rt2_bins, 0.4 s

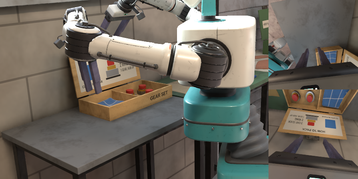R 537 -340 286, 60 -29 -75, 45 89 2, 92. L 473 -15 148, -8 -16 -98, 90 -44 0, 40. Base. Camera -60 1127 486, 31 -91 -27, -95 -30 -5

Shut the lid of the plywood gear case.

0 135 123 126 126 128 130 71 128 128 128 128 128 128 175 128 128 128
